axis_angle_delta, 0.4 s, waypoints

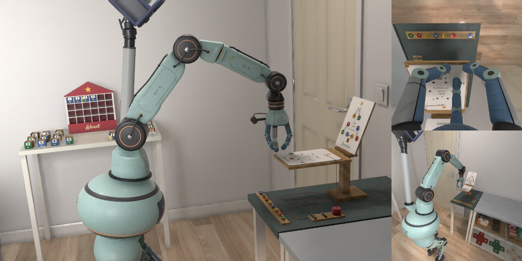R 520 3 1017, 0 0 -100, 35 94 0, 27, tips 0 -22 146, 19 11 147, -19 11 147. Base. Camera 228 -1695 1517, -1 97 -24, 100 -1 -7

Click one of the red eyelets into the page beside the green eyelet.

position: -7.1 -2.1 -3.9; rotation: -0.11 0.98 -0.16 0.3; gripper: 2.7; thumb: 0.0 0.0 0.0; index: 0.0 0.0 0.0; middle: 0.0 0.0 0.0
base: 0.0 0.0 0.0
